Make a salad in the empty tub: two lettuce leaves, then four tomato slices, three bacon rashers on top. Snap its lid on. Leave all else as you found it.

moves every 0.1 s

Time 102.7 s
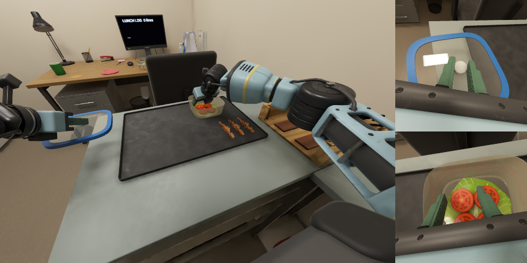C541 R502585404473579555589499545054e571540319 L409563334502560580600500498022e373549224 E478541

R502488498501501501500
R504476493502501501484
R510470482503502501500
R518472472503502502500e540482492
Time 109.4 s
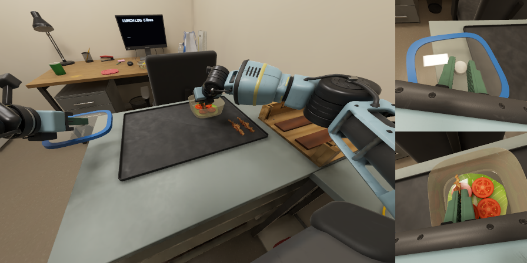C541 R504581399476572565594500534004e579536318 L409563334502560580600500498022e373549223 E478541

R500510500501500500526
hold
hold
R500500500
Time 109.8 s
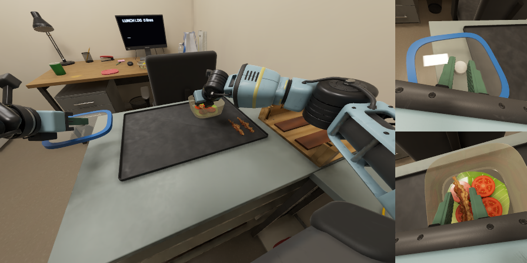C541 R504583399476571566594500534030e579538318 L409563334502560580600500498022e373549224 E478541

hold
hold
R502488498
R506477494500500500508
R515472485501499501500
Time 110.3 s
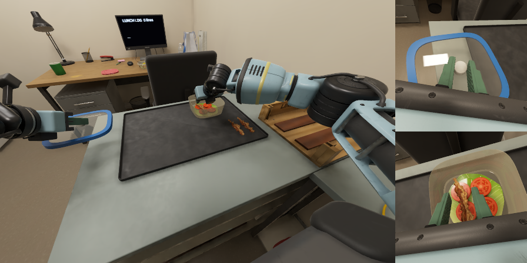C541 R506577397476571566594500534038e581536318 L409563334502560580600500498022e373549224 E478541

R524475477
R530484472501500500500
R532492469501500500500e542495484
R534498467e543498481
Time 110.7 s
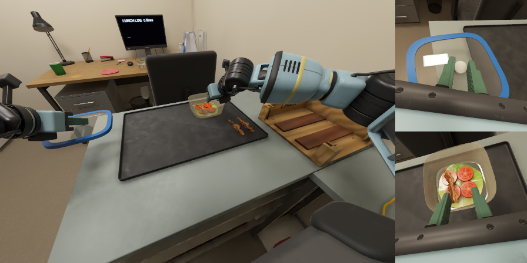C541 R517570386475570567594500535038e598532312 L409563334502560580600500498022e373549223 E478541

R534501467501500501500e542502479
R534504467
R534506467501499500500
R532507468501499500500
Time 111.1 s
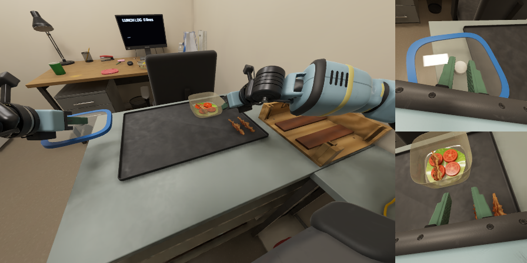C541 R534571370474568569594500535038e616534302 L409562334502560580600500498022e373548223 E478541

R530508471
R524507477500500500500
R518506483501500500500
R509504490
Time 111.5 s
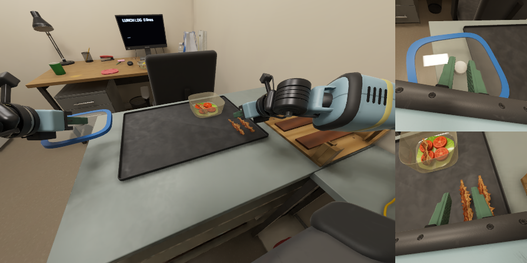C541 R543574361474567569594500535038e627538292 L409562334502560580600500498022e373548223 E478541

hold
hold
hold
R498514506e498499503
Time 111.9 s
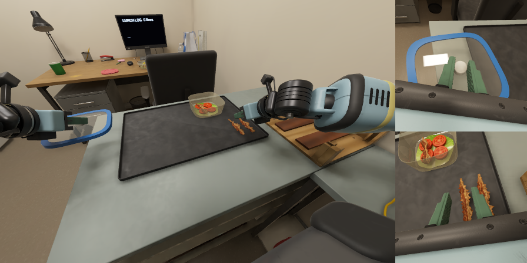C541 R543575360474567570594500535038e628538291 L409562334502560580600500498022e373548224 E478541

R497528511
R496531511500499501500
R496527509
R498519505500500500500
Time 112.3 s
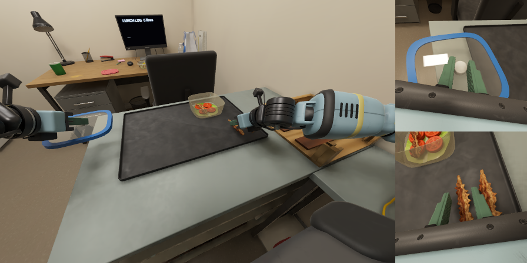C541 R541586365473567569593500536038e626541294 L409563334502560580600500498022e373549223 E478541

R499512501
R500507500
R500504500
hold
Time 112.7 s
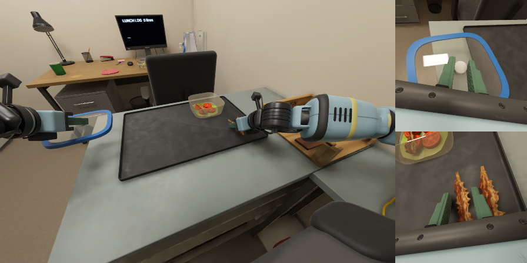C541 R541590365473567569593500536038e625542295 L409563334502560580600500498022e373549224 E478541

R500501500
R500501500500500500469
hold
hold
hold
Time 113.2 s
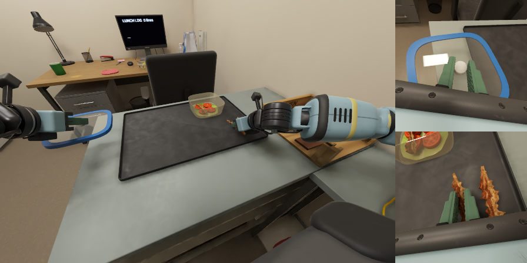C541 R541590365473567570593500536006e625542295 L409563334502560580600500498022e373549224 E478541

hold
hold
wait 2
R500488501499500500500
R499474502
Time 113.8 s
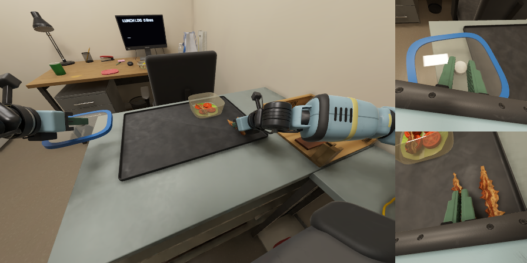C541 R541588365473567569593500536004e625542295 L409563334502560580600500498022e373549223 E478541

R497461506e498485502
R493457510
R488459518500501500500
R483467525499501500500
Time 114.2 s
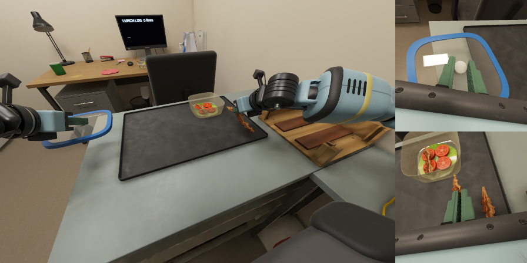C541 R538571370474567569594500535004e622535297 L409563334502560580600500498022e373549224 E478541

R478480533
R474491538
R473499539e463493524
R473501539500501500500
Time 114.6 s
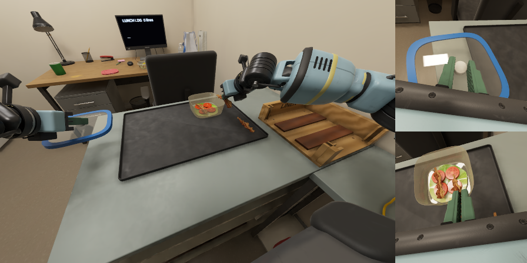C541 R528566385474568568594501535004e607532307 L409563334502560580600500498022e373549223 E478541

R475503538
R476505535
R481505529
R486504521
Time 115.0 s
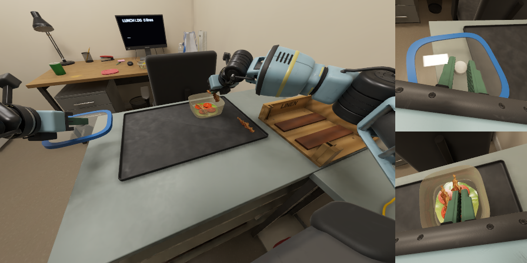C541 R518567399474569568594501534004e592532314 L409563334502560580600500498022e373549223 E478541

R493503512
hold
hold
hold
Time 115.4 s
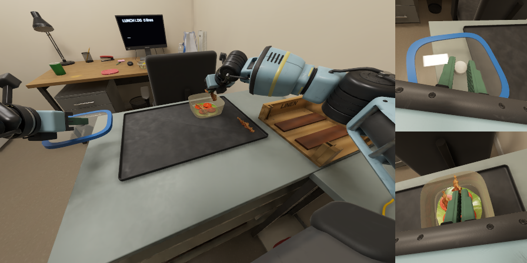C541 R515568403474568568594501534004e588533316 L409563334502560580600500498022e373549224 E478541

hold
hold
hold
hold
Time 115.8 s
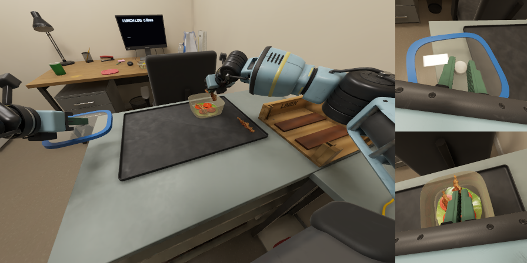C541 R516568403475568568594501534004e588533316 L409563334502560580600500498022e373549224 E478541

hold
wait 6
R500513500
R500527500500501499500e499508501
R501532500e499508501
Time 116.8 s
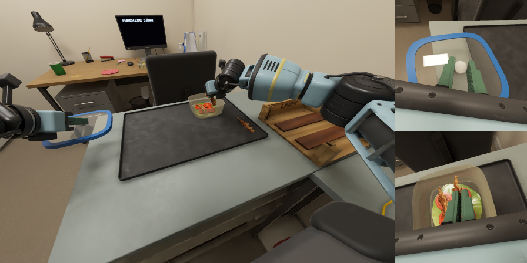C541 R516576403476569569594500534004e588535316 L409563334502560580600500498022e373549223 E478541

R500525500
R501518499
R500510500500500500526
R500504500
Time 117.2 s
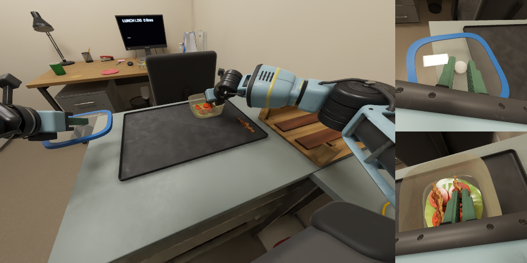C541 R516582403476568569594500534013e588538316 L409563334502560580600500498022e373549224 E478541

hold
hold
hold
hold
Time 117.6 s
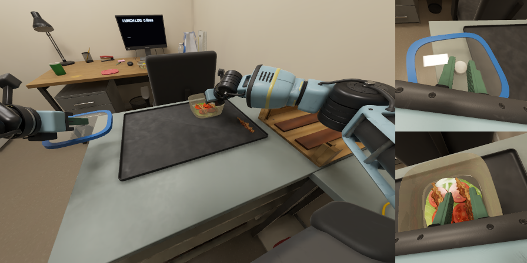C541 R516582403476569569594500534030e588538316 L409563334502560580600500498022e373549224 E478541

hold
R501497499500500500508
R503486497
R508475492501500500500
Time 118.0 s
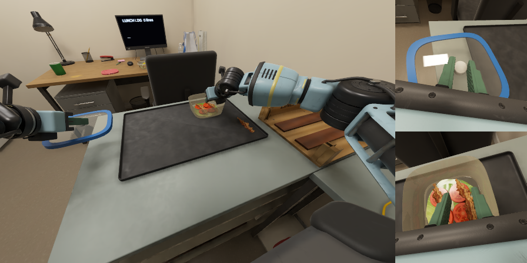C541 R517578402476568569594500534038e589537316 L409563334502560580600500498022e373549223 E478541

R519473480
R530478469
R537487463500499500500
R539496461e549500473
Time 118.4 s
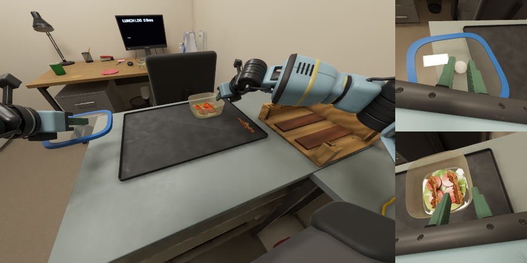C541 R528571391475568569594499534038e605534309 L409563334502560580600500498022e373549224 E478541

R539502461500499501500e548502469
R539506461e544507467
R538508462500499500500e541510465
R535509465e536509465
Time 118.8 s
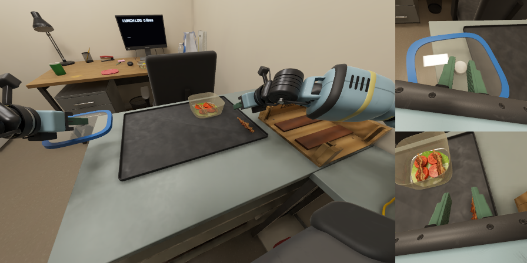C541 R547572372474567570594500535038e624537295 L409563334502560580600500498022e373549224 E478541

R528509471500500500500
R521508479500500500500
R511505489
hold
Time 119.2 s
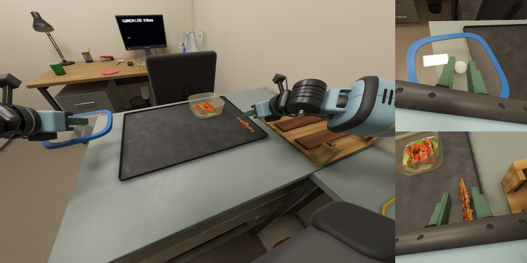C541 R554575365474566570594500535038e633540285 L409563334502560580600500498022e373549224 E478541

R500500500
R500500500500500500500
R500502501
R498514506
R497527510
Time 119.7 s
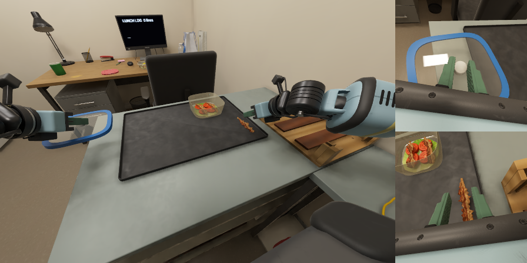C541 R554577366474566570594500535038e633540286 L409563334502560580600500498022e373549224 E478541

R497530511
R497526508
R498519504
R499512502
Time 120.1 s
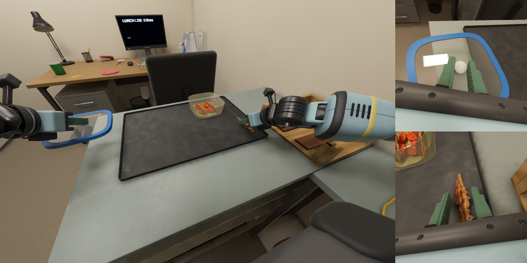C541 R552588369474567570593500535038e631542288 L409563334502560580600500498022e373549224 E478541

R500507501
R500504500
hold
R500502500500500500469
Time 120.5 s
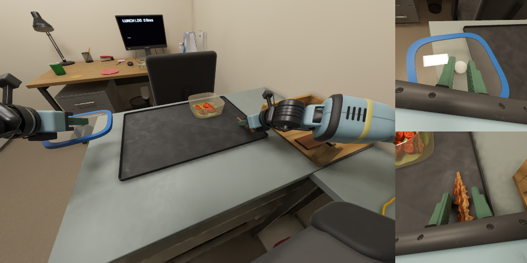C541 R552590369474566570594500535038e630543289 L409563334502560580600500498022e373549224 E478541

hold
hold
hold
hold
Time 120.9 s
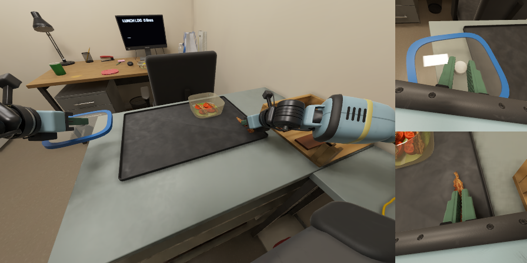C541 R552590369473566570594500535005e631543289 L409563334502560580600500498022e373549224 E478541

hold
hold
hold
R499487500
R497472502499500500500
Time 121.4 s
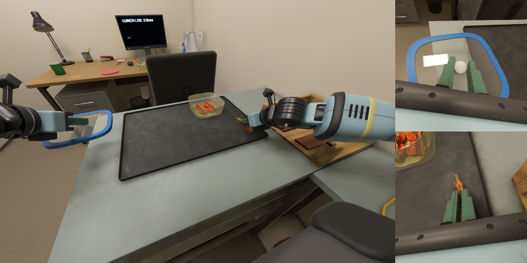C541 R552586369474566570594500535005e630542288 L409563334502560580600500498022e373549223 E478541

R492459506e494487507
R485456511499500500500e488484514
R475463519e478484523
R467474525e468485531
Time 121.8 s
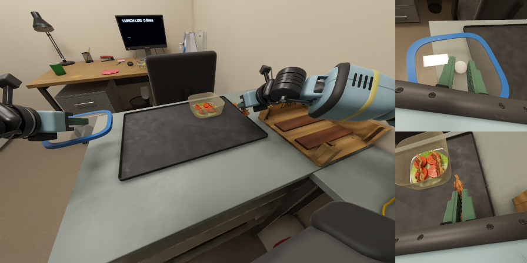C541 R544570376473567569594500535005e625536294 L409563334502560580600500498022e373549224 E478541

R461486528
R459495530500501499500
R459500530499501499500
R459500530
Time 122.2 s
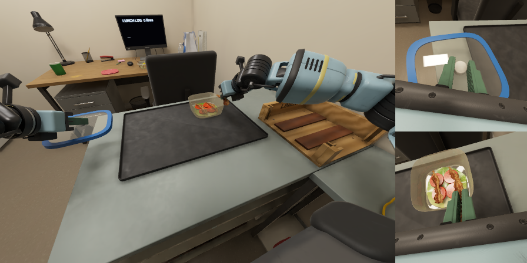C541 R526568389475568568594500535005e607533308 L409563334502560580600500498022e373549224 E478541

R460500529e455494521
R463500527
R470500522
R478501517500500500500
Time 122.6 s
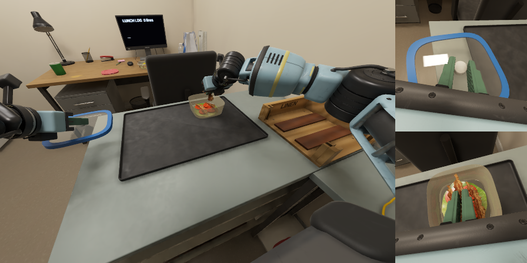C541 R511568399475569568594500535005e589531315 L409563334502560580600500498022e373549224 E478541

R488500510
hold
hold
hold
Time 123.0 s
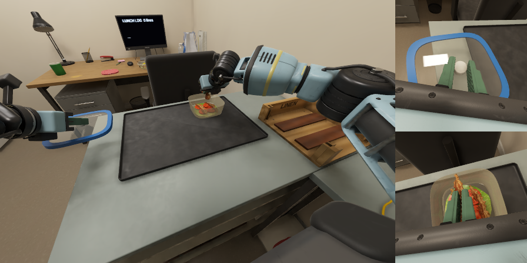C541 R509568401475569568594500535005e584532316 L409563334502560580600500498022e373549224 E478541

hold
hold
R501514500500501500500
R501527500
R501531500
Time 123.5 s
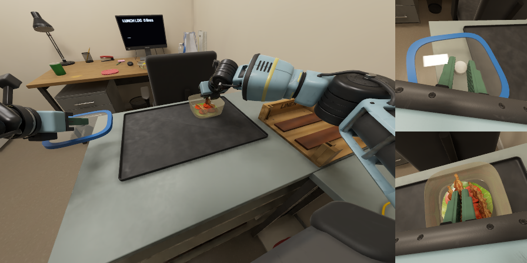C541 R510575401476569568594500534005e585534317 L409563334502560580600500498022e373549224 E478541

R500525500501500501500
R500517500
R500509500500500500525
R500504500
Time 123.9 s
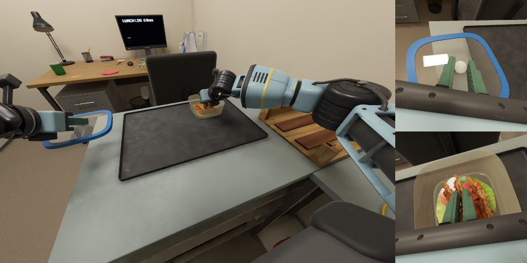C541 R510582401475568569594500534015e585538317 L409563334502560580600500498022e373549224 E478541

hold
hold
hold
hold
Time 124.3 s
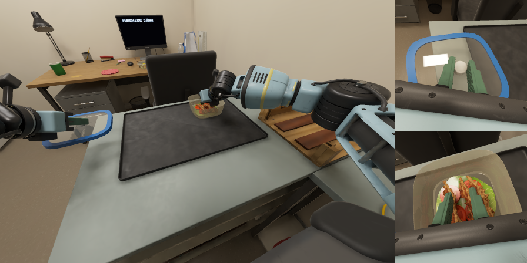C541 R510582401475568569594500534030e585538317 L409563334502560580600500498022e373549224 E478541

hold
R500498500
R500489500
R500477500e502487498
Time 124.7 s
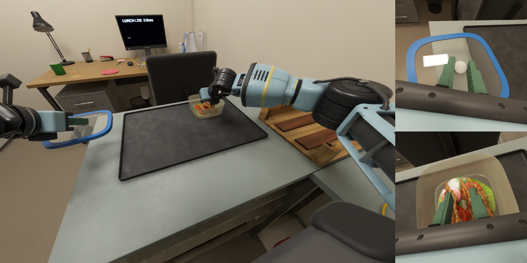C541 R510579401475568569594500534030e585538317 L409563334502560580600500498022e373549223 E478541

R501467499e501481498
R501460498
R501457497
R501460495
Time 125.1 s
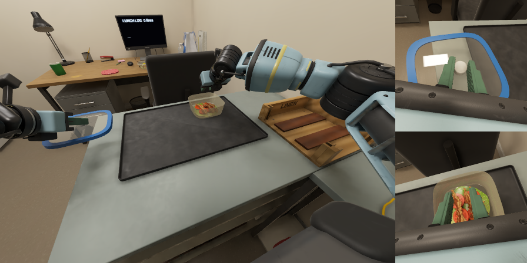C541 R510561400475568569594500534030e585530316 L409563334502560580600500498022e373549224 E478541

R504466489
R507475482
R508486479
R506496481
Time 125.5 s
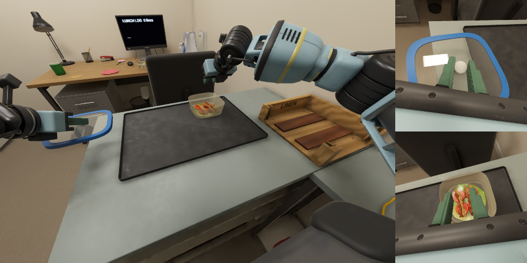C541 R513552392475568569594500534030e590525314 L409563334502560580600500498022e373549224 E478541

R504501489
hold
hold
hold
B500498495
